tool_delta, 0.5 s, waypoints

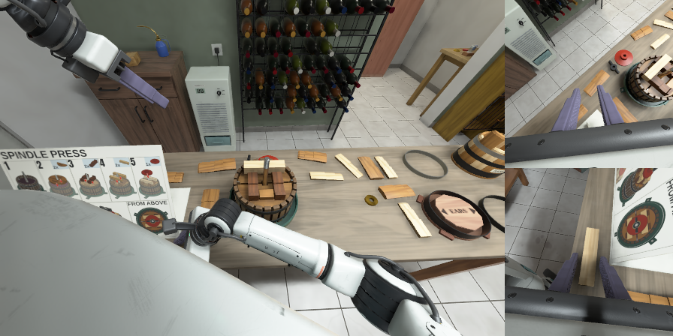R -217 546 147, -61 79 -4, -6 0 100, 44. L -236 226 412, 29 84 45, 84 0 -55, 35. Base. Camera 577, 0 76 64, 100 0 0

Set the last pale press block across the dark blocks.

R500500500500500499456
